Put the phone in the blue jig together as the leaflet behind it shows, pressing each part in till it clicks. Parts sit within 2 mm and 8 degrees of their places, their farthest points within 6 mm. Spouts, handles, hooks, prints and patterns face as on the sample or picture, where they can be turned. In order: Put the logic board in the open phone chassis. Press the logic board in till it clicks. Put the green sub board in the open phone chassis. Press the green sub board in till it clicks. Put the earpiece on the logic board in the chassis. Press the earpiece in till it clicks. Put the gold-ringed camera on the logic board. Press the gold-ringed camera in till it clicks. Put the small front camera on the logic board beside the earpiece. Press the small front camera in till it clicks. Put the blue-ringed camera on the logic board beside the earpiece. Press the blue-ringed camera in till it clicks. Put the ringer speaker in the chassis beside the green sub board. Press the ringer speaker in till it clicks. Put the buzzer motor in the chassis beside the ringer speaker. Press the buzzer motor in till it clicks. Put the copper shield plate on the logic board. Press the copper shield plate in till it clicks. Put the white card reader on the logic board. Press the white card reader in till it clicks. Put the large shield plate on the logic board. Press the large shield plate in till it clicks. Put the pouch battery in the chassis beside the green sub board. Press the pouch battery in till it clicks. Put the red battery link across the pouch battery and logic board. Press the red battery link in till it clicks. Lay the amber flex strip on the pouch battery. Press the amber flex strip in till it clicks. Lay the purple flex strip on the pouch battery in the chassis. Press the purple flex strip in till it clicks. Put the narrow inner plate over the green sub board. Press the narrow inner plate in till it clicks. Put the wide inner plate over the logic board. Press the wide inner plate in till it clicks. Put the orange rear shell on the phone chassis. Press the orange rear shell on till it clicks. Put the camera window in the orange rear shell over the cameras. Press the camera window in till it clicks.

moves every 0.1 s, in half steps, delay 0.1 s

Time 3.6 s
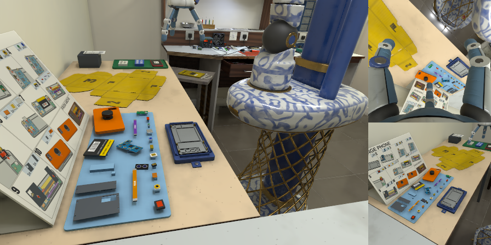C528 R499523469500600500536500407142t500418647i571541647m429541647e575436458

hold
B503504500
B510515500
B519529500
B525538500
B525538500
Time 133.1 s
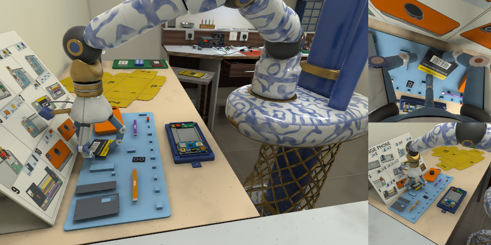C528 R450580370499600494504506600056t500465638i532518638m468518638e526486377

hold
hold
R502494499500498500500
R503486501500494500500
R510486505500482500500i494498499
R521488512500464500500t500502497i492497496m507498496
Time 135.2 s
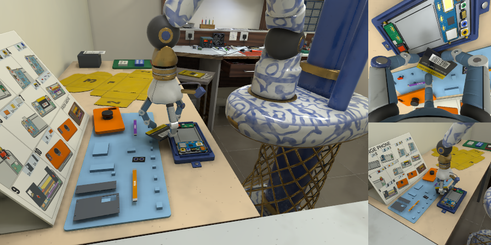C528 R493575392502600503445504416052t500469637i532515638m469515638e543450402

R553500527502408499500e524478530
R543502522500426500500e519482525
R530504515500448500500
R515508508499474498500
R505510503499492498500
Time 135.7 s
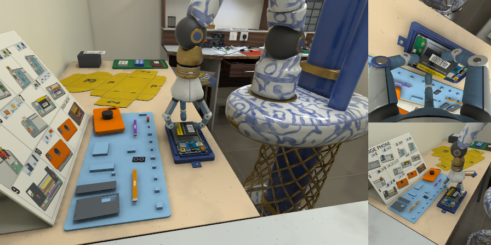C528 R506575398499600504517504402052t500469637i532515638m469515638e548444410

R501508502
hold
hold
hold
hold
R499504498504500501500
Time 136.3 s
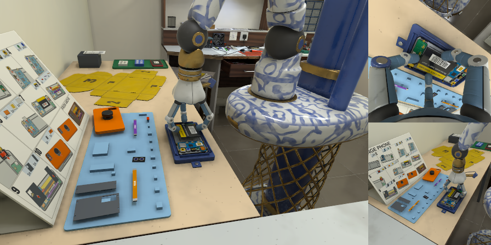C528 R506577398499600504520504402052t500469637i532515638m469515638e547445410

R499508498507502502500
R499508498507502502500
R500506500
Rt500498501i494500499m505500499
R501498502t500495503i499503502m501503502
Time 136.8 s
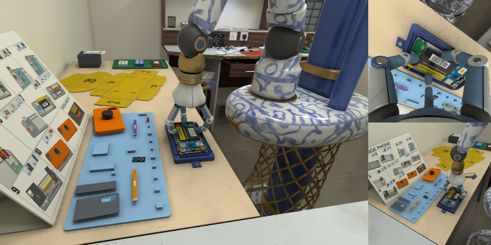C528 R506578398499600508520508402052t500469637i532515638m469515638e547446407

Rt500493504i502504504m497505504
R500496500i503504503
Ri503503503m496504503
R500496500t500499500i501502501m498502501
R500492500m499500500
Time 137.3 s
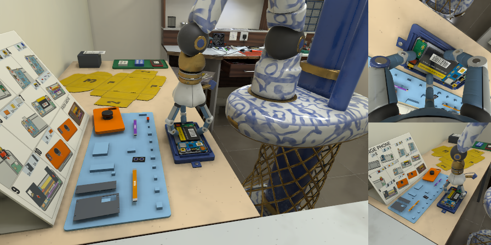C528 R506578398499600508520508402064t500462642i535520642m465521642e547446407

R500490500i500500499m500499500
R500492500t500499501
hold
Rt500499500
hold
Rt500502498i497498497m503499497
R502500499t500505494i495497494m505498494
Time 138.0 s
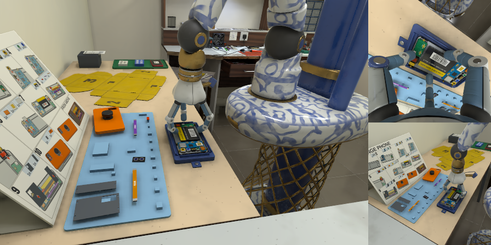C528 R506576398499600508520508402065t500460642i535520642m465520642e548445408

R501500497497500499500t500505494i496497494m504498494
R501500496i496498494m504498494
R499498496498500501500i496498496m504498495
R501498496498500501500t500501499i496498498m504498497
R501500497497500499500t500502498i496498499m504498499
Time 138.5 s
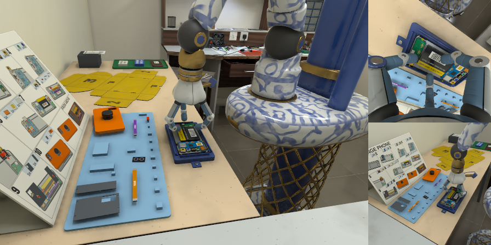C528 R506576397499600507520507402049t500466635i527516633m473516633e548445408

R501500497497500499500t500503498i495497500m504497500
R501500497t500503498m504497500
R501500497498500501500t500504499i496497500m504497500
R501500496496500499500i496497500m505497500
Rt500503500i496497500m505498500
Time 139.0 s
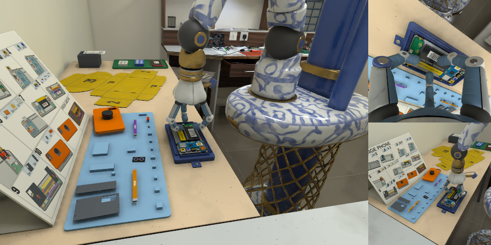C528 R507576396499600505520505402037t500470633i521512633m478512633e548445409

R501498497t500506500i495497500m505498500
R501500496498500501500i495498500m505497500
R501500496t500505500i495498500m504497500
R501500497497500499500t500504500i495497500m504497500
R501500497t500505500i495497500m505497500
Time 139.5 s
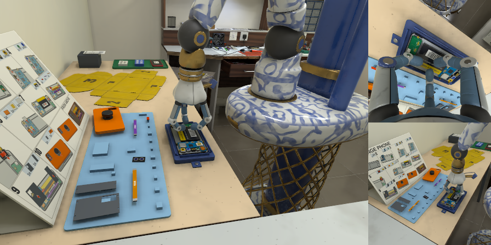C528 R507576395499600503520503402022t500478633i514509633m485508633e547445410

R501500496498500501500t500505500i495497500m505497500
R501498496498500501500t500505500i495497500m505497500
R501498497497500499500t500505500i495497500m505497500
R499500498497500499500t500505500i495497500m505497500
R501500496t500505499i496497499m505497499
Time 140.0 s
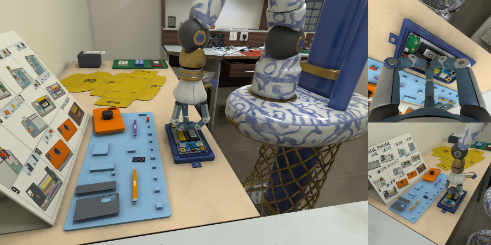C528 R507576394500600501520501402005t500485633i507504633m492504633e547445410

R501500496498500501500t500505499i497498499m504498499
R501504497t500505500
R500508500t500505500
R500510500t500505500
R501510502t500502498i495498497m504498497
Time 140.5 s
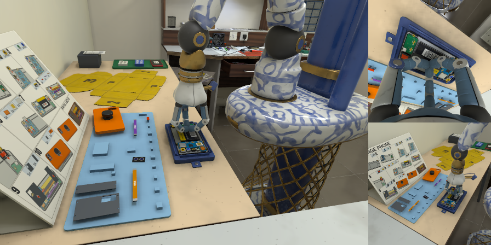C528 R507577394500600500520500402000t500492634i507503634m494503634e546445410

R501510502t500503498i494497496m506497496
R500510500
R500510500t500503498
R500510500
R500514500
